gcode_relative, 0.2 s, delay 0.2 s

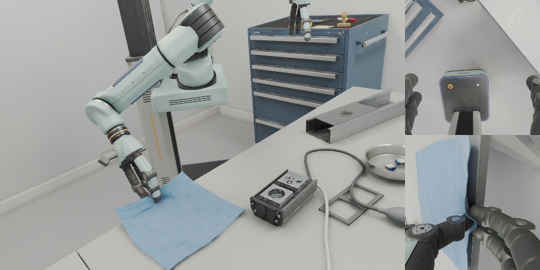R -76 -791 780, 43 -51 -74, -48 57 -67, 0, tips 0 -9 177, 15 6 179, -15 5 179. L 522 -105 1027, 0 0 -100, 0 -100 0, 152, tips 0 92 177, 15 -91 178, -15 -91 178. Camera 109 -1501 1273, -4 90 -43, 99 -2 -13

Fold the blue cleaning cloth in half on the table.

T1 G91 G1 X0.0 Y0.0 Z0.0 A0.0 B0.0 C0.0 S0.5
